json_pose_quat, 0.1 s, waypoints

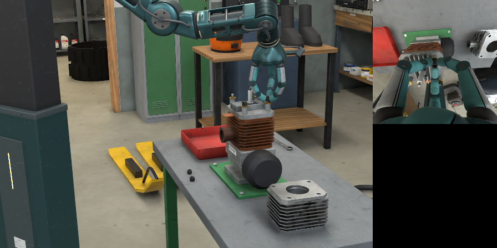R 360 -471 261, 0 0 -100, -96 -28 0, 12, tips 0 -14 151, 11 7 151, -13 8 151. Base. Camera -1030 -1163 664, 78 55 -30, 57 -82 -3
{"arm": {"position": [0.360, -0.471, 0.261], "rotation": [0.001, 0.800, -0.601, -0.001], "gripper": 0.012, "thumb": [0.000, -0.014, 0.151], "index": [0.011, 0.007, 0.151], "middle": [-0.013, 0.008, 0.151]}, "base": [0.000, 0.000, 0.000]}

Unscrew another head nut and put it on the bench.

{"arm": {"rotation": [0.001, 0.647, -0.762, -0.001], "thumb": [0.000, -0.014, 0.150], "middle": [-0.013, 0.007, 0.151]}}
